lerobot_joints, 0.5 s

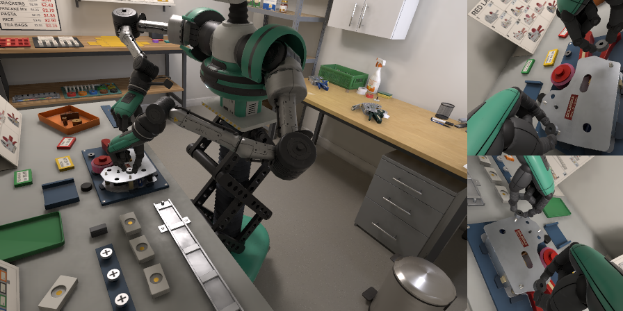R joints 98 45 -109 131 45 -60 73, 387 -28 88, 0 0 -100, 88 48 0, 7, tips 15 32 124, 15 62 125, 7 45 62, -10 42 56, -22 42 51. L joints 33 50 -37 119 57 -69 3, 448 133 74, 1 1 -100, -71 71 0, 6, tips 15 -33 124, 15 -62 125, 6 -45 63, -10 -42 56, -22 -42 51. Torso joints 299. Base. Camera 632 815 537, -54 -67 -51, -81 58 10
{"right_j1.pos": 98.4, "right_j2.pos": 44.8, "right_j3.pos": -109.4, "right_j4.pos": 131.2, "right_j5.pos": 45.3, "right_j6.pos": -59.6, "right_j7.pos": 72.6, "right_grip.pos": 7, "right_thumb_x.pos": 15.2, "right_thumb_y.pos": 31.8, "right_thumb_z.pos": 123.8, "right_index_x.pos": 15.4, "right_index_y.pos": 62.0, "right_index_z.pos": 125.0, "right_middle_x.pos": 6.8, "right_middle_y.pos": 45.3, "right_middle_z.pos": 62.4, "right_ring_x.pos": -10.0, "right_ring_y.pos": 41.8, "right_ring_z.pos": 56.5, "right_little_x.pos": -21.7, "right_little_y.pos": 41.6, "right_little_z.pos": 51.2, "left_j1.pos": 33.4, "left_j2.pos": 50.1, "left_j3.pos": -36.9, "left_j4.pos": 119.3, "left_j5.pos": 57.0, "left_j6.pos": -68.6, "left_j7.pos": 2.6, "left_grip.pos": 6, "left_thumb_x.pos": 15.2, "left_thumb_y.pos": -32.6, "left_thumb_z.pos": 124.3, "left_index_x.pos": 15.3, "left_index_y.pos": -62.2, "left_index_z.pos": 125.1, "left_middle_x.pos": 6.4, "left_middle_y.pos": -44.8, "left_middle_z.pos": 62.9, "left_ring_x.pos": -10.0, "left_ring_y.pos": -42.2, "left_ring_z.pos": 56.0, "left_little_x.pos": -21.8, "left_little_y.pos": -41.7, "left_little_z.pos": 51.0, "t1.pos": 299.1, "forward.pos": 0.0, "left.pos": 0.0, "turn_left.pos": 0.0}

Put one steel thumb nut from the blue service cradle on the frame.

{"right_j1.pos": 95.3, "right_j2.pos": 41.1, "right_j3.pos": -109.7, "right_j4.pos": 131.3, "right_j5.pos": 40.4, "right_j6.pos": -63.3, "right_j7.pos": 78.9, "right_grip.pos": 0, "right_thumb_x.pos": 16.2, "right_thumb_y.pos": 44.6, "right_thumb_z.pos": 120.0, "right_index_x.pos": 17.3, "right_index_y.pos": 49.3, "right_index_z.pos": 121.1, "right_middle_x.pos": 6.8, "right_middle_y.pos": 45.3, "right_middle_z.pos": 62.4, "right_ring_x.pos": -10.1, "right_ring_y.pos": 42.3, "right_ring_z.pos": 56.0, "right_little_x.pos": -21.2, "right_little_y.pos": 41.2, "right_little_z.pos": 51.4, "left_j1.pos": 33.2, "left_j2.pos": 50.2, "left_j3.pos": -36.8, "left_j4.pos": 118.8, "left_j5.pos": 57.9, "left_j6.pos": -68.3, "left_j7.pos": 2.1, "left_grip.pos": 0, "left_thumb_x.pos": 16.4, "left_thumb_y.pos": -45.6, "left_thumb_z.pos": 120.4, "left_index_x.pos": 17.4, "left_index_y.pos": -49.9, "left_index_z.pos": 121.2, "left_middle_x.pos": 6.4, "left_middle_y.pos": -44.7, "left_middle_z.pos": 62.4, "left_ring_x.pos": -10.5, "left_ring_y.pos": -43.1, "left_ring_z.pos": 55.7, "left_little_x.pos": -21.4, "left_little_y.pos": -41.5, "left_little_z.pos": 51.1, "t1.pos": 299.2, "forward.pos": 0.1, "left.pos": -0.1, "turn_left.pos": 0.0}
